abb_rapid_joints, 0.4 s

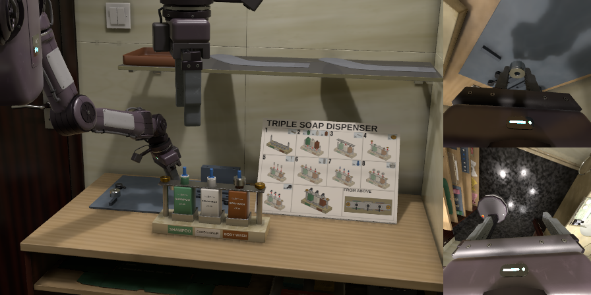R joints 0 135 -5 104 -71 42 109, 390 -469 538, 0 0 -100, 0 -100 0, 110. L joints 19 1 58 65 6 -60 -44, 455 549 69, 32 12 -94, -34 94 1, 32. Torso joints 928. Base. Camera 304 -1304 721, 15 95 -28, 99 -16 1
T_ROB_R: MoveAbsJ [0.0,134.7,-5.4,104.2,-71.4,41.8,109.1], vmax, fine, tool0;
T_ROB_R: g_MoveTo 110.0;
T_ROB_L: MoveAbsJ [18.8,1.1,57.7,65.3,5.6,-59.9,-44.0], vmax, fine, tool0;
T_ROB_L: g_MoveTo 32.0;
Set_torso [928.0];
Set_base [0.0,0.0,0.0];

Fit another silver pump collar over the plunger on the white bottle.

T_ROB_R: MoveAbsJ [0.1,134.7,-5.4,104.3,-71.5,41.8,109.0], vmax, fine, tool0;
T_ROB_L: MoveAbsJ [17.0,-5.9,42.2,77.5,22.0,-65.1,-41.8], vmax, fine, tool0;
T_ROB_L: g_MoveTo 27.8;
